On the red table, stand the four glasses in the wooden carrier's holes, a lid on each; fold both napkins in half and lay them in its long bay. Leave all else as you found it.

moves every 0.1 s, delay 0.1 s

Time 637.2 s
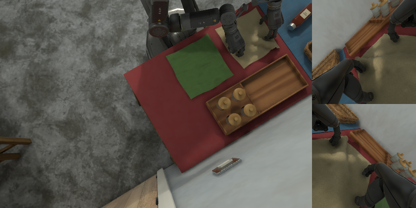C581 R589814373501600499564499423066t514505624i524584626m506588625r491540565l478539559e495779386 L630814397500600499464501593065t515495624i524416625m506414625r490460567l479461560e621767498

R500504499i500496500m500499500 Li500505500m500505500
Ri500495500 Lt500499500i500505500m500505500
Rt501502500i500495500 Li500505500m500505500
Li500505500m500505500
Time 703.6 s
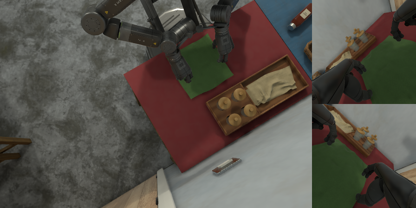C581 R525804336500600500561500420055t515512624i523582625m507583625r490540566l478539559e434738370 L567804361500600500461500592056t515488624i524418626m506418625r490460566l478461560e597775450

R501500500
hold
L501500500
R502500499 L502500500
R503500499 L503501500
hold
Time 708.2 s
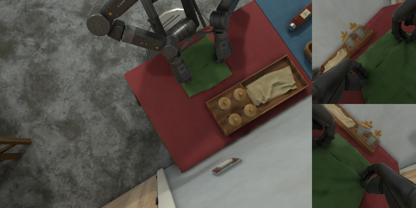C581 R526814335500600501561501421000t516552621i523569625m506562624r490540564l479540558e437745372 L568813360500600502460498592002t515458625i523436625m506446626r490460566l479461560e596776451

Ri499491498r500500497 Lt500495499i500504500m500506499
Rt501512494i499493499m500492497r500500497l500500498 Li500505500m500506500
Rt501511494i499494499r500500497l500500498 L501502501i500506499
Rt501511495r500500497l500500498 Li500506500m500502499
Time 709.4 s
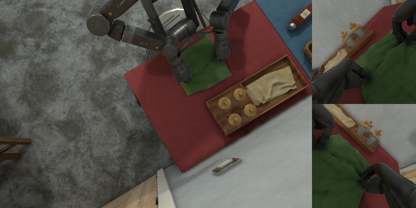C581 R526814335499600502561502421000t517553621i523567625m506561624r490542556l478542551e437745372 L568813360500600502460498592000t515455625i524449626m506449626r490460565l479461558e596776451

Lt502475490m499512494r500500497l501500497
Rr500501500 Lt502478490r500500497l501499497
L501501501t502480491i496511495r500500497
Lm498509495r500500497l500500498
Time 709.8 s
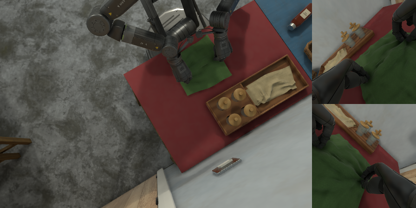C581 R526814335499600501561502421000t517553621i523567625m506561624r490543556l478542551e437745372 L568813360500600502460498592000t517452624i525448626m508452625r490460561l479460555e596776451

Lr500500497l500500498
Li496512495l500500498
Lr499499498l500499498
hold
Li495511496r500499499l500499499
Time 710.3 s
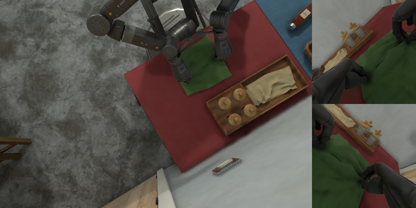C581 R526814335499600502561502421000t517553621i523567625m506561624r490543556l478542551e437745372 L568814360500600502460498592000t516451624i526449626m506452625r490459557l479459552e596776451

Lr500499499l500499499
Lt501481492r500498499
hold
hold
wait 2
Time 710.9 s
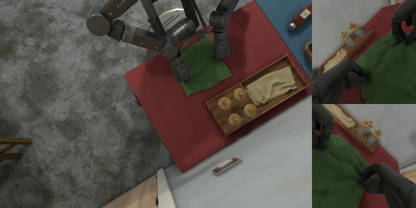C581 R526814335499600502561502421000t517553621i523567625m506561624r490543556l478542551e437745372 L567813360499600502460498592000t516451624i524448626m506452625r490458556l478458551e596776451

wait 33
R500500501 L503499500
R500499501t500509496i499495499 L503497500t501488495i498506497m500502497r500500501l500500501
R500496500m500493498e498494494 L502494500t500511501i500490501m501486501r500502503l501501503
R500492500t500508496 L501492500t500528502i501476500m501475502r500501505l501502507
R501488500 L500491500t499534502i500477500m501472502r500501508l500502504
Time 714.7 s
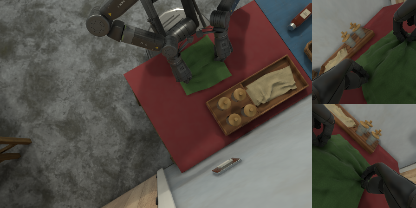C581 R526812335499600502561502421000t517553621i523567625m506561625r490543556l478542551e437743371 L568812360500600502460498592008t516461625i525437627m507439626r490459559l479460554e596776451

R501487501 L501491500t499525500i499482499m499482500r500501506
R502487500 L501492500t499515498i499491499m499489499r500501504l500500502
R502488500 L501494499
R501490499 L501496499
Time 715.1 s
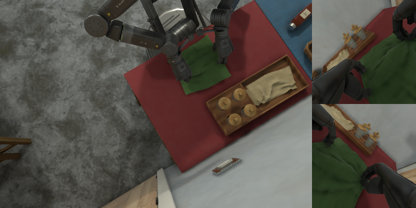C581 R526807336499600502561502420000t517552621i523567625m506561625r490543556l478542551e436741369 L568809360500600502460498592054t515487624i524419626m506419626r490460566l478461558e596776450

R501492500 L501497500t500501500l500500501
R501495500m500494497 L501497500
R501497500 Ll500500501e503498498
hold
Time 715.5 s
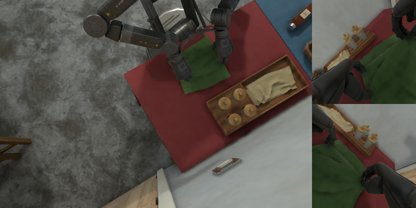C581 R526805335499600502561502420000t517552621i523567625m506561625r490543556l478542551e435739368 L567808360499600502460498592056t515489624i524418626m506418625r490460566l478461559e597775450

hold
hold
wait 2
R501499500500498500500t501513494i500493498m500492496 L496500499499502500500
R501499500500496500500t501514493i499492498m500491496 L492502498499504500500
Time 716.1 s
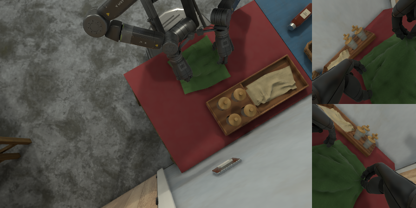C581 R526805335499600502561502421000t517553621i523567625m506561625r490543556l478542551e435739368 L567808360500600502461498592056t515489624i524418626m506418625r490460566l478461559e597775449

R501499500500495501500t501515493 L492505498499505500500
R501500500500496501500 L495508499498505500500
R502500500500497500500i499492498 L498510500
Rm500490496 L501509500
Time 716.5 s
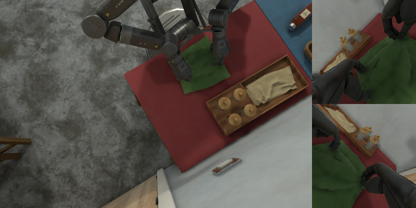C581 R526805335498600502566502425000t517553621i523567625m506561625r490543556l478542551e435736366 L564811359500600500467500594056t515489624i524418626m506418625r490460566l478461559e597775450

L501507500
L501506500
R501499500t500515493 L501504500
L501502500t500497500i500503500m500503500
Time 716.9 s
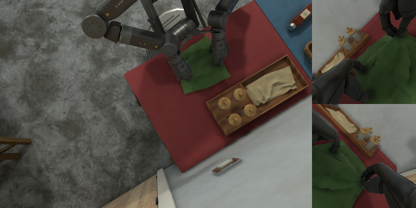C581 R526805335499600502566502425000t517553622i523567625m506561625r490543556l478542551e435736366 L564814359500600499467501594056t515489624i524418626m506418625r490460566l478461559e597776451

Lt500495500i500505500m500505500
Ri499491497 L501502500
Rt500515492 L501502500501500500500t500495500i500506500m500505500
Li500506500m500505500
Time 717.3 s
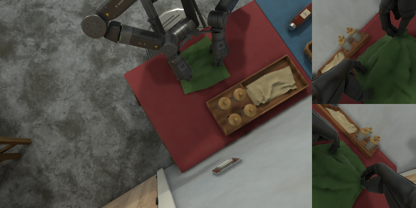C581 R526805336499600502566502425000t517554622i524567625m506561625r490543556l478542551e435736366 L564814359500600499467501594050t515487625i524421626m506422625r490460566l478461559e596776451

Lt500495500m500505500
Lt500495500i500507500m500505500
L501502502i500507499m500505500
Lt500495500i500508499m500505500
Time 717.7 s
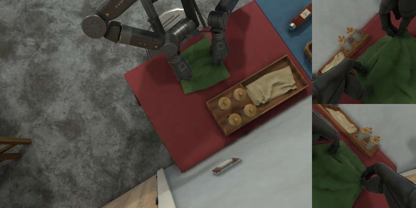C581 R526805335499600502566502425000t518554622i524567625m506561625r490543556l478542551e435736366 L564813359500600499467501594040t515483625i524425626m506429625r490460566l478461559e596776451

Lt500495500i499502500m500505500
Lt500495500m500505500
L502502500501500500500t500494500m500505500
Lt501493500i500498500m500505500
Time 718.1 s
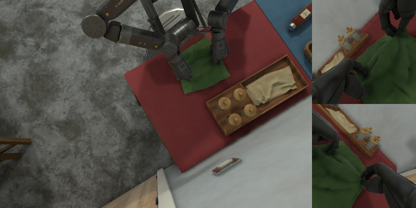C581 R526805336499600502566502425000t518554622i524567625m506561625r490543556l478542551e435736366 L564813359500600500467500594032t514479625i523429626m506435626r490460566l478461559e596776450

Lt501493500m500505500
Lt501492500m500506500
Lt501497499m500506500
Lm500506500
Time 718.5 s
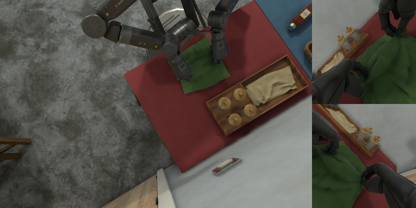C581 R526805336499600502566502425000t518554622i524567625m506561625r490543556l478542551e435736366 L564813360500600501467499594027t515477625i524428626m506442626r490460566l478461559e596775450

L503502499500500500500m500506500
Lm500506500
Lm500506499
Lt500495499i500503499m500503498
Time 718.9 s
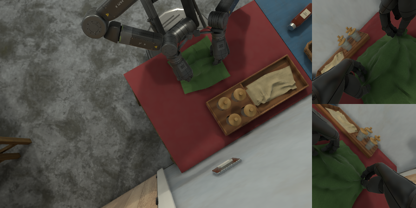C581 R526805335499600502566502425000t518554622i524567625m506561625r490543556l478542551e435736366 L564813359500600501467499594022t515474624i524427626m506448626r490460566l478461559e597775450

Lt501486496i499508498m500506496r500499498l501500498
Lt500496500i500505500m500504500r500499500l501500500
Lt499500502r500500501
Lt499502502i500503501
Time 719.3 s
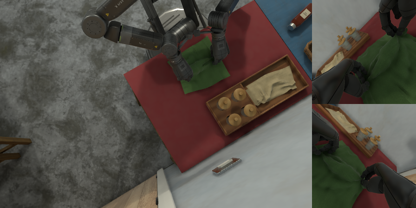C581 R526805335499600502566502425000t518554622i524567625m506561625r490543556l478542551e435736366 L564814359500600500467499594011t515468624i524431625m506453625r490460566l479461559e597775450

Lt500497500i500505500
Lt500494500i500506500
Li500507499
Lt500495500i500502499
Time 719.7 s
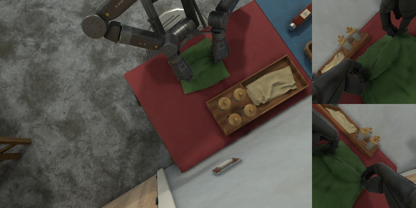C581 R526805335499600502566502425000t518554622i524567625m506561625r490543556l478542551e435736366 L564813359500600500467500594007t515465625i524433626m506453626r490460566l479461559e597775450

Lt500494500
Lt500494500
hold
Lt501489496i499505499m499506497r500500499l500500499
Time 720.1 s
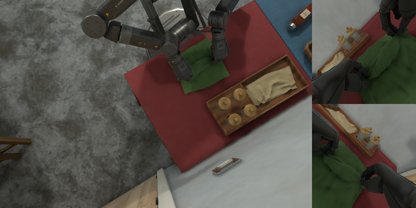C581 R526805336499600502566502425000t518554622i524567625m506561625r490543556l478542551e435736366 L564813359500600501467499594005t515462626i524434625m506451626r490460566l479461559e597775450

Lt502481492i499509498m499511494r500500497l500500497
Lt502476490i499510498m498513493
Lt501479491r500500497l500500497
Lm497511494r500500497
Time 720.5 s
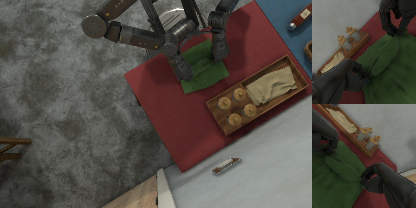C581 R526805335499600502566502425000t518554622i524567625m506561625r490543556l478542551e435736366 L564814359500600501467499594000t519456624i523442624m508453625r490460563l479460556e597775450

Lr500500497l501499498
Lr500500497l501499498
Lr500500497l500499498
Ll500500498
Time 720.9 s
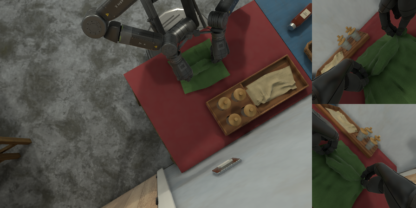C581 R526805335499600502566502425000t518554622i524567625m506561625r490543556l478542551e435736366 L564814359500600501467499594000t519455623i523442624m505454625r491460560l479459554e596775450

R500501503 Lr500499498l500500498
R498504505499500499500 Ll500499498
R497505506 Lr499499499
R497505506 Lr499499499
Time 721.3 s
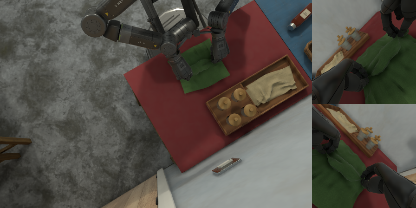C581 R525806337500600501566501425000t518554622i524567625m506561625r490543556l478542551e434736367 L564814359500600501467499594000t519455623i523442624m505454625r491459557l479459551e596775450

R498504505
R499504504t500514493i499491498m499490495 Lr500499499
Rt499504497i499494499m499494497r500499502l500499501 Lr500498499
Rt498484502i499500500m500504499r500498506l501497503
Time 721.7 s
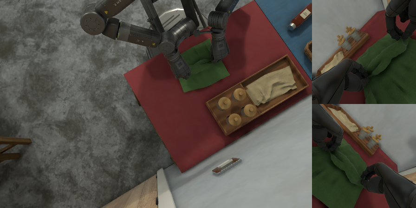C581 R523808339500600501566501425000t517554622i524567625m506561625r490543557l478541551e433737370 L564814359500600501467499594000t519455623i523442624m505454625r490458556l478458551e596775450

Rt498471503i500504501m501510501l501498507
Rt498471503m501512501r500499507
Rm500507501r500499505l500500504
Ri500501500
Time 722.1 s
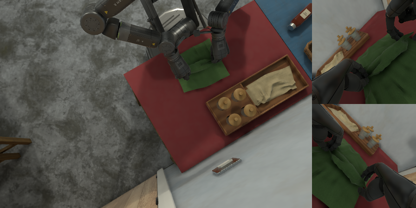C581 R524808339500600501566501425032t515525624i524571626m506571625r490540565l479539558e433737370 L564814359500600501467499594000t519455623i523442624m505454625r490457556l478458551e596775450

R502500500l500500501
hold
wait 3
R501500499
R502501498
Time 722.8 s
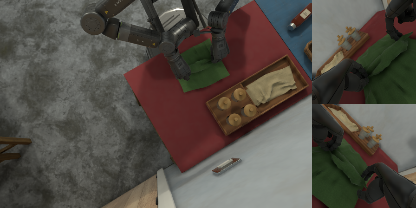C581 R524808339500600501566501425034t515522624i524571626m506572625r490540566l478539559e433737370 L564814359500600501467499594000t519455623i523442624m505454625r490457556l478458551e597775450

R503501498
R503501498
R502500498
R502500498
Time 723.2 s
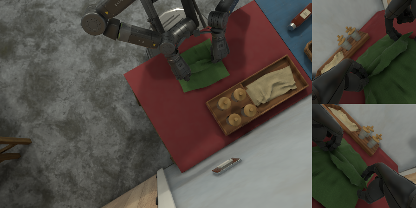C581 R524809338500600501566501425034t515522624i524571626m506572625r490540566l478539559e434738370 L564814359500600501467499594000t519455623i523442624m505454625r490457556l478458551e596775450

R502500498
hold
R502499499
hold
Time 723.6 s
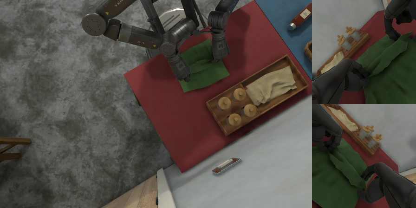C581 R524809337500600501566501425034t515522624i524571626m506572625r490540566l478539559e434738369 L564814359500600501467499594000t519455623i523442624m505454625r490457556l478458551e596775450

hold
R501497501500499500500t500503500i500496500m500497500
R501494503500498500500i500498500m500499500
R500495505t500510498i500495499m500496499r500500499l501500499
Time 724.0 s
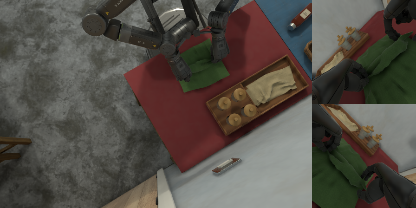C581 R525808337500600501567501426031t515524624i524569626m506570625r490540566l478539559e434737369 L564814359500600501467499594000t519455623i523442624m505454625r490457556l478458551e596775450

R500497507t500501500i500499500m500499500r500500501l501500500
R500501507t500506499i500495499m500496499r500500499
R500504504t500498501i500500501m500499500r500500501l500500501
R501508501t500503500i500498500m500498500r500500499
